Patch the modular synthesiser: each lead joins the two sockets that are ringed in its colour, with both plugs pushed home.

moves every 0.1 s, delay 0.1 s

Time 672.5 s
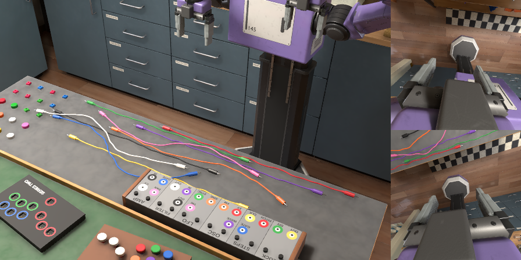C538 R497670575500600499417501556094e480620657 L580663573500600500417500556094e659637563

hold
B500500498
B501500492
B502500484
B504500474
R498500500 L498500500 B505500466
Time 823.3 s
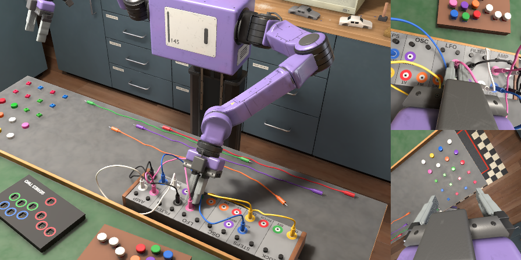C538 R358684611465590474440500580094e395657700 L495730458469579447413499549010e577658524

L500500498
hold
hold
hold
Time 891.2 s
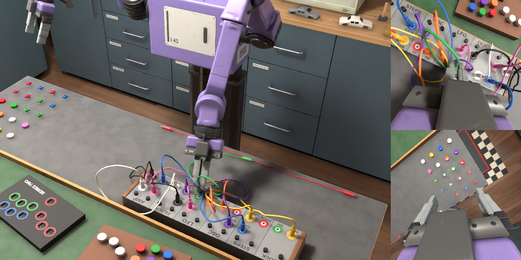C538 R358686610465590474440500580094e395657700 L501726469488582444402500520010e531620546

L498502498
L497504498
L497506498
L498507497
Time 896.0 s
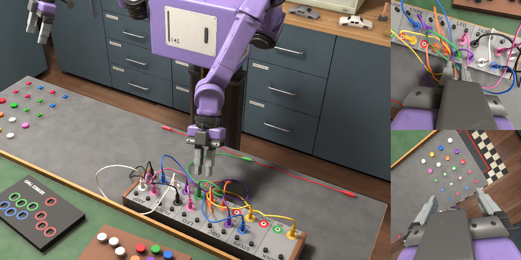C538 R359686610465590474440500580094e395657700 L504720476493587451409514538020e547617544

L508479524511520485500
L509480525512519484500
L510482526512518483500
L510484527512518483500e521492514
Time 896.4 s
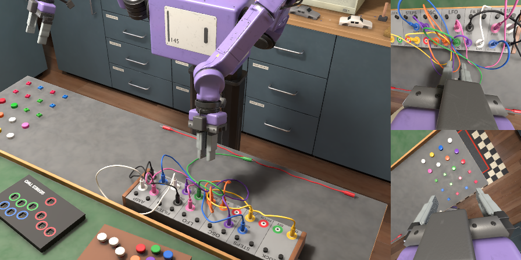C538 R359686610465590474440500580094e395657700 L506712484499593463423523559020e559616545

L511487528512517482500e517492514
L512490528512517482500
L514494528512516482500
L515496528511516481500
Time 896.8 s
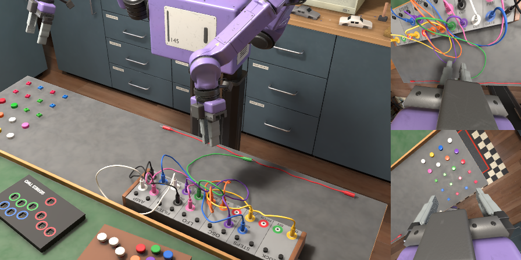C538 R359686610465590474440500580094e395657700 L509707494510596474441527576020e562616546

L515500529511515481500
L515503528511515480500
L516507527510515480500
L516510526510515480500e492493509
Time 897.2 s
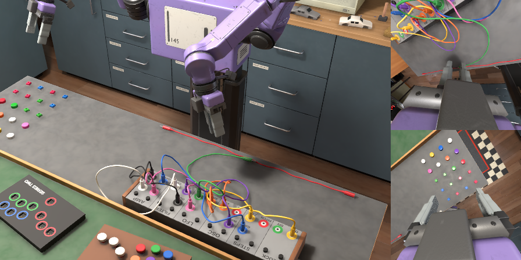C538 R359686610465590474440500580094e395657700 L514706503526595482461527588020e560614548

L516514524509515480500
L515517522509515479500
L514520520508515479500
L513523518508515479500
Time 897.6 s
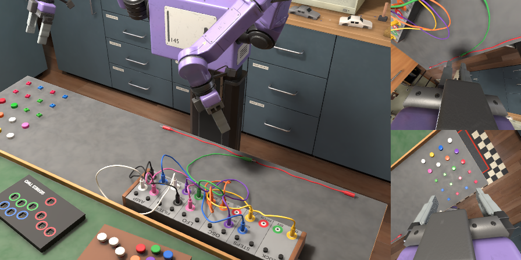C538 R359686610465590474440500580094e395657700 L520709512544589486482524595020e554614548

L511526515508515480500
L510528511508516480500
L509531508507516480500e469511494
L508532506507516480500e467515493
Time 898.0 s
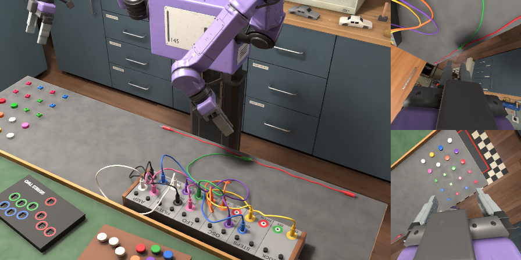C538 R359686610465590474440500580094e395657700 L524717517561578484504517598020e543616546

L506533503506516480500e465518493
L505533501506517481500e464521494
L504531500505514484500e469519495
L503528499504510489500
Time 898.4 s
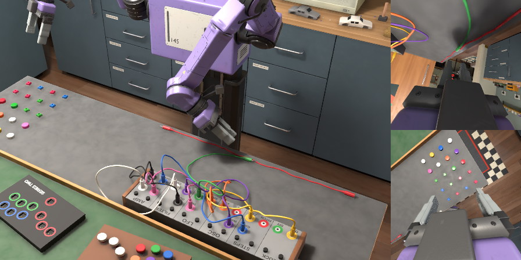C538 R359686610465590474440500580094e395657700 L526727519573564477524507597020e530624541

L501520498502506494500
hold
hold
hold
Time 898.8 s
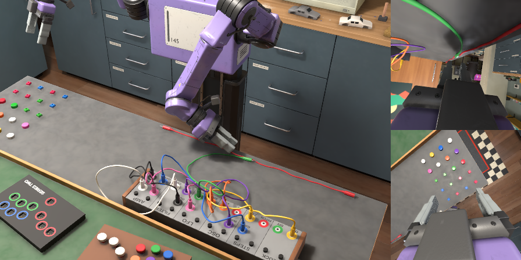C538 R359686610465590474440500580094e395657700 L527734519577557472533500594020e524631539

hold
L513507495501504500500
L525511490501508500500
L531516488
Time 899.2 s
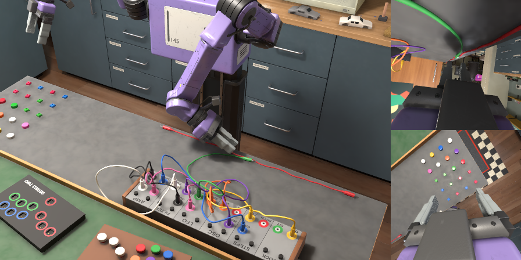C538 R359686610465590474440500580094e395657700 L529734519577557471535500594020e524631539

L526517489500505500500e515499494
L517516492
L508514495
hold
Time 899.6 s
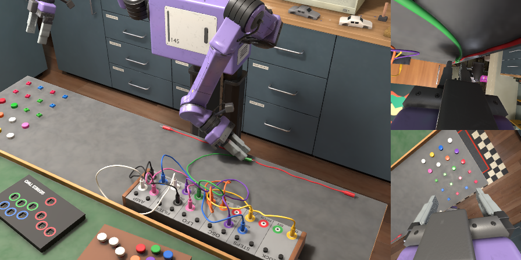C538 R359686610465590474440500580094e395657700 L538739516575557467541500591020e528632535

hold
hold
L499502499500500500480
hold
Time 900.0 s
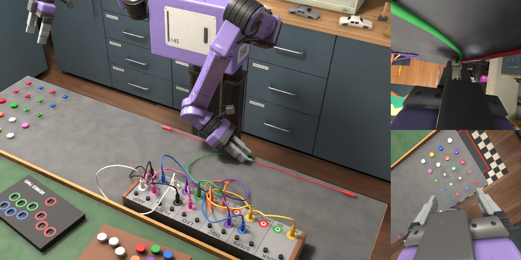C538 R359686610465590474440500580094e395657700 L538740515575557467541500591020e528634535

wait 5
L499502498
hold
hold
L499493498499494505500
L500482497497488510500
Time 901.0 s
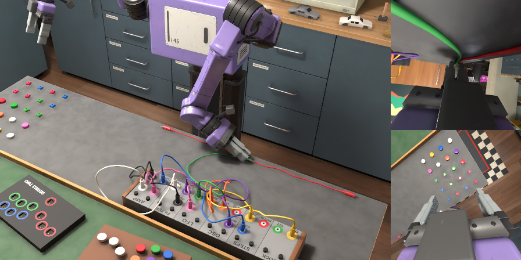C538 R359686610465590474440500580094e395657700 L538740515575557467540500591010e528634535

L502467495495483514500
L504457492495481516500e556455524
L507451487495480517500e564457528
L509450481496480517500e567463530
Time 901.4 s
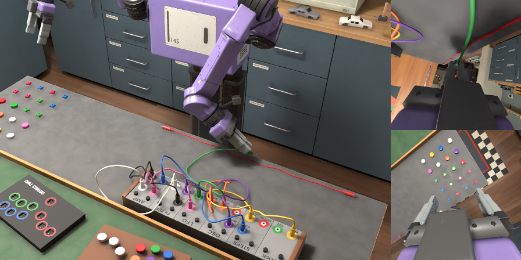C538 R359686610465590474440500580094e395657700 L539730514570567476523510597010e538625538

L511453474496481517500e566471530
L512456469496482518500
L514461464496482518500
L516465460496483519500
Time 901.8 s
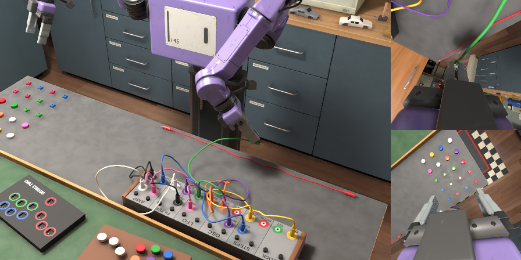C538 R359686610465590474440500580094e395657700 L542714506560579487499517599010e557617545

L518469456495483519500
L519472453495484519500e550504516
L518475451494484519500e546508513
L517478449494485520500
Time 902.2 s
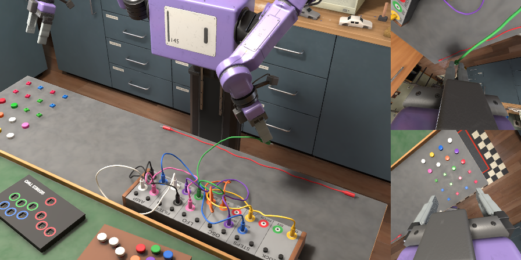C538 R359686610465590474440500580094e395657700 L548704493543590492477519595010e571617548

L515480448493486520500
L514482446492486520500
L511484445492486520500
L508487443491486520500
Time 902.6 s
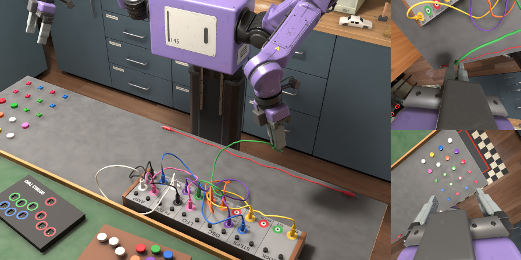C538 R359686610465590474440500580094e395657700 L553697477523597491458518589010e581622547

L503490441490487520500e519517495
L499495440489487520500e516519492
L496505441489486520500
L494517443489486520500
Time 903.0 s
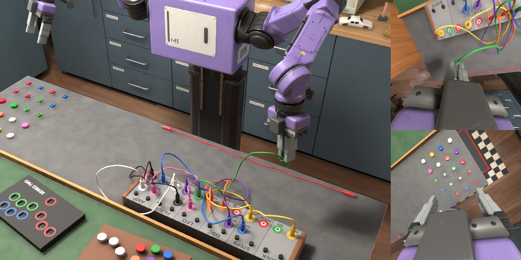C538 R359686610465590474440500580094e395657700 L555694459503599483441516579010e583629542

L493531451488486519500
L494543459488486519500
L494551470487486519500
L496555478487486519500
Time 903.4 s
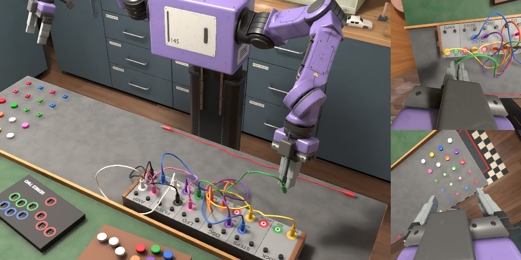C538 R359686610465590474440500580094e395657700 L553703445486594470427510567010e584637536

L496553486487486518500
L496548491488486517500e532515514
L496537494491489514500e527512513
L496527496494493510500e521507512
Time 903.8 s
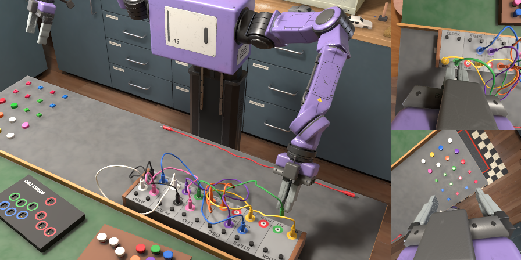C538 R359686610465590474440500580094e395657700 L553719440475585455416504554010e590644536

L497516497497496505500e515502510
L498509497
hold
hold
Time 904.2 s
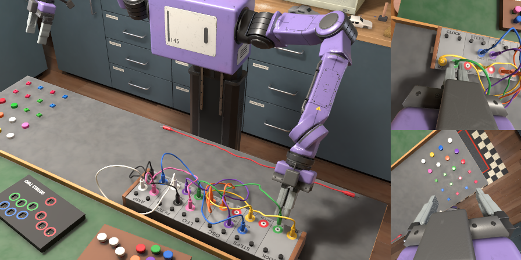C538 R359686610465590474440500580094e395657700 L552724440472582450413500549010e593647536

hold
hold
hold
hold
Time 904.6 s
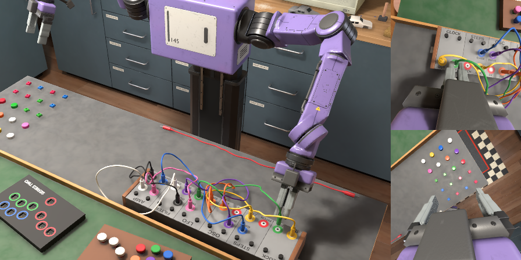C538 R359686610465590474440500580094e395657700 L552724441472582450413500549010e593647536

hold
L500502496
L500504496
L500506496
L500508497
L500508496
L500508496
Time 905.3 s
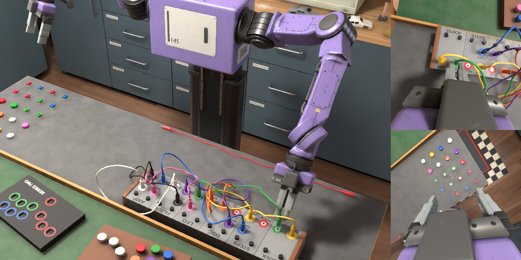C538 R359686610465590474440500580094e395657700 L552726441472582450413500549010e593648536

L500508496
L500509496
L500509497
L501510497
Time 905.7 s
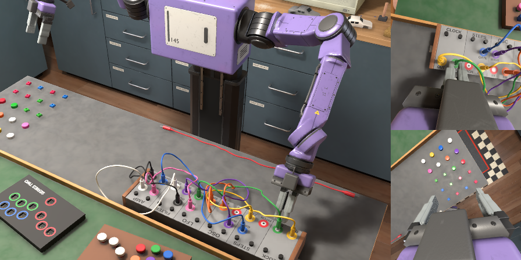C538 R359686610465590474440500580094e395657700 L552727440472581449413500549010e593648535

L501510497
L501511497
L502513497
L502514497
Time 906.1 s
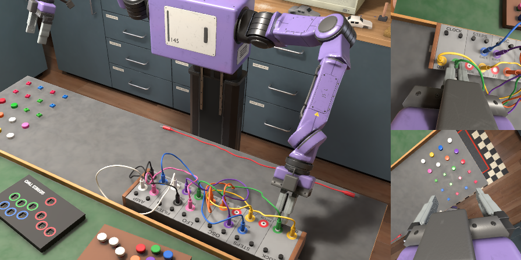C538 R359686610465590474440500580094e395657700 L552729441471581449413500549010e593649535

L502515497
L503515498
L503518498
L503520498
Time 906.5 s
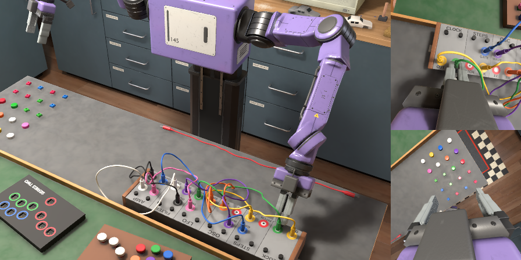C538 R359686611465590473440500580094e395657700 L552729441471580448413501549010e593650535

L504523498
L504525498
L505527498
L505530498
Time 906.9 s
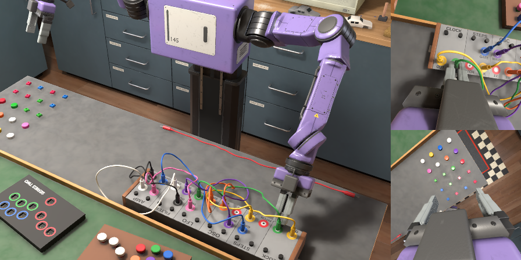C538 R358686611465590473440501580094e395657700 L552730441470579446413501549010e593650535

L506532498
R501501492 L501507491501500500500
hold
hold
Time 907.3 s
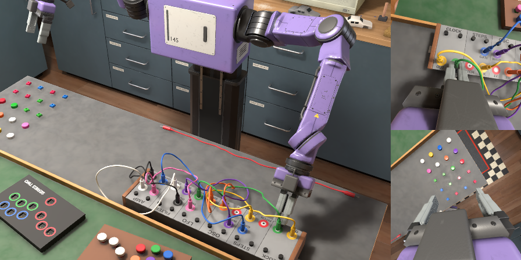C538 R358686611465590473440501580094e395657700 L552730441470578445413500549010e594651535

hold
hold
hold
L502505495
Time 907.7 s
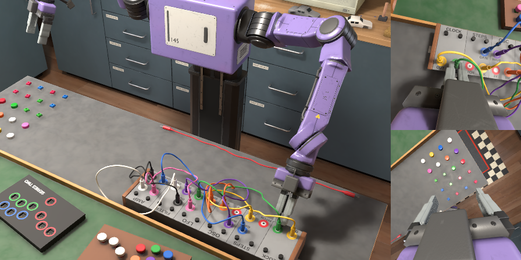C538 R359686610465590473440500580094e395657700 L552730440469579446413500549010e594651535

L502503496
hold
hold
L501502496
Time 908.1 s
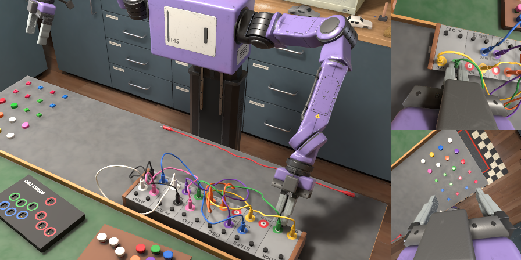C538 R359686610465590474440500580094e395657700 L552730440469579446413500549010e594650536

hold
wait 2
L501502496500500499510
hold
L501502496
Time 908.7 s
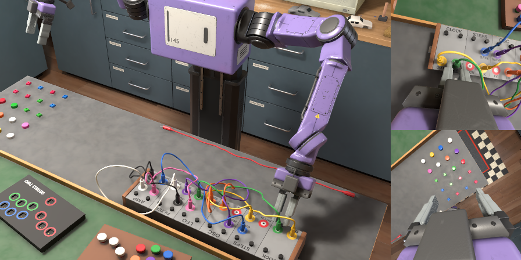C538 R359686610465590474440500580094e395657700 L552730440470579446413500549020e594650536

hold
L501498499501501496500
L505491505504503489500
L509482511505505481500
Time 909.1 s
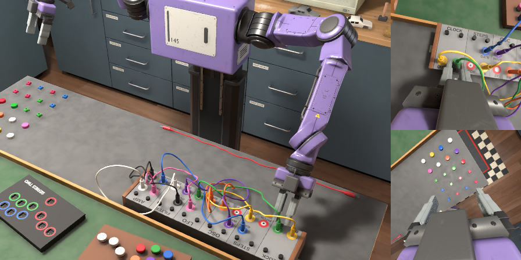C538 R359686610465590474440500580094e395657700 L552729441471580447413501550020e594649536

L512476516506506477500
L515474518506506475500
L517474519506506474500
L518475520506507474500
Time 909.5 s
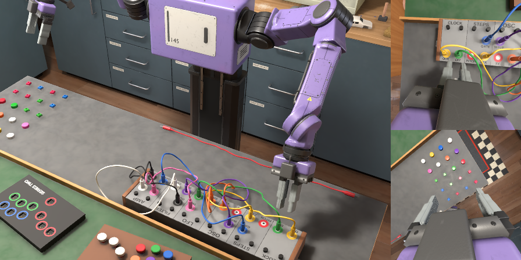C538 R359686610465590474440500580094e395657700 L556722447487588453419518556020e589639538

L519476521506507474500e490462524
L520477522506508474500
L520479522505508474500
L520481523504509475500
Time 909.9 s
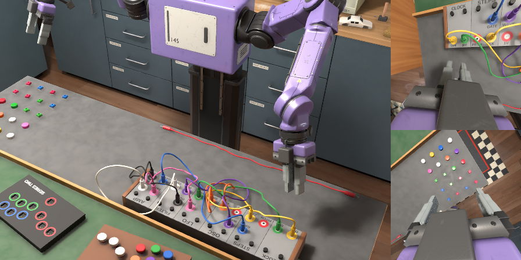C538 R359686610465590474440500580094e395657700 L562714454509591459432536564020e583628542

L522483523504509475500
L523486524504509475500
L524489524504510475500e491474529
L524493524504511476500
